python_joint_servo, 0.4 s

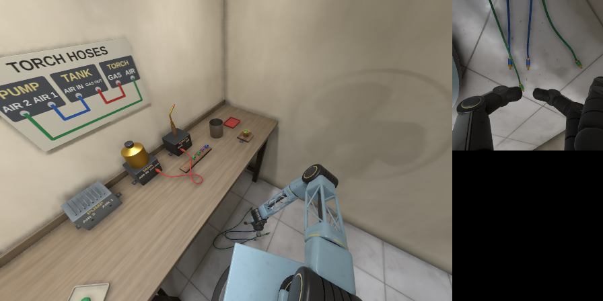R joints 14 97 26 105 45 -42 -74, 493 95 164, 12 -10 -99, 96 27 9, 18, tips 0 -22 158, 30 123 158, 0 20 160, -30 124 157. Torso joints 296. Base. Head 15 45. Camera 19 225 1450, 68 19 -71, 27 -96 0
arm.servo_j([0.241, 1.696, 0.447, 1.839, 0.792, -0.739, -1.286])
arm.gripper.move(0.018)
arm.move_thumb(0.000, -0.022, 0.158)
arm.move_index(0.030, 0.123, 0.158)
arm.move_middle(0.000, 0.020, 0.160)
arm.move_ring(-0.030, 0.124, 0.157)
torso.move(0.296)
base.move(0.000, 0.000, 0.000)
head.move(0.268, 0.785)

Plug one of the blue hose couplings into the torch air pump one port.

arm.servo_j([0.245, 1.682, 0.451, 1.857, 0.795, -0.745, -1.287])
arm.move_index(0.030, 0.125, 0.157)
torso.move(0.258)
